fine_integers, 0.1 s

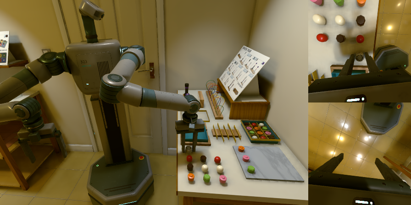R 465 -238 78, 0 0 -100, 0 100 0, 128. L 509 424 16, 0 0 -100, -13 -99 0, 43. Base. Camera 1152 160 635, -88 14 -45, 18 98 -6
46520,-23788,7778,-5,-31402,-69,12800,50920,42381,1618,-31339,2006,29,4270,0,0,0

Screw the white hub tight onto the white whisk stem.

46521,-23777,7778,-9,-31412,-55,12800,50936,42422,1661,-31336,2005,27,0,3,5,-3
